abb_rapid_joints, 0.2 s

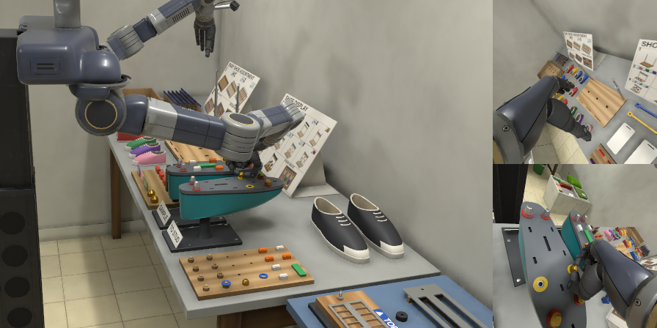R joints 6 79 -84 46 117 -89 -94, 498 29 154, -3 3 -100, -67 74 4, 4, tips 17 32 106, 18 60 108, 6 43 70, -10 40 62, -21 39 56. L joints 56 100 -57 55 43 -104 53, 540 560 428, -1 0 -100, -34 -94 1, 96, tips 15 12 123, 21 -106 124, 4 -106 125, -13 -107 122, -28 -104 102. Torso joints 645. Base. Camera -43 -1451 753, 33 88 -33, 94 -33 6
T_ROB_R: MoveAbsJ [6.1,78.5,-83.5,46.3,116.6,-88.8,-94.0], vmax, fine, tool0;
T_ROB_R: g_MoveTo 4.2;
T_ROB_R: Set_thumb [17.5,32.3,106.0];
T_ROB_R: Set_index [18.3,59.6,107.8];
T_ROB_R: Set_middle [6.5,43.4,70.4];
T_ROB_R: Set_ring [-9.7,40.3,62.3];
T_ROB_R: Set_little [-20.7,39.1,55.8];
T_ROB_L: MoveAbsJ [56.2,99.9,-56.9,54.5,43.3,-103.9,53.4], vmax, fine, tool0;
T_ROB_L: g_MoveTo 96.0;
T_ROB_L: Set_thumb [15.1,12.0,123.1];
T_ROB_L: Set_index [21.1,-105.7,124.2];
T_ROB_L: Set_middle [4.0,-106.2,125.3];
T_ROB_L: Set_ring [-12.5,-106.9,121.5];
T_ROB_L: Set_little [-28.1,-104.4,102.2];
Set_torso [644.6];
Set_base [0.0,0.0,0.0];

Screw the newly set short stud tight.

T_ROB_R: MoveAbsJ [17.4,77.1,-85.9,63.5,113.4,-70.7,-69.6], vmax, fine, tool0;
T_ROB_R: g_MoveTo 0.0;
T_ROB_R: Set_thumb [18.7,40.3,102.2];
T_ROB_R: Set_index [20.0,50.4,103.1];
T_ROB_R: Set_middle [6.5,43.4,67.4];
T_ROB_R: Set_ring [-9.7,40.3,60.1];
T_ROB_R: Set_little [-20.7,39.1,53.9];
T_ROB_L: MoveAbsJ [56.1,100.2,-56.9,54.3,43.4,-103.9,53.2], vmax, fine, tool0;
Set_torso [642.6];
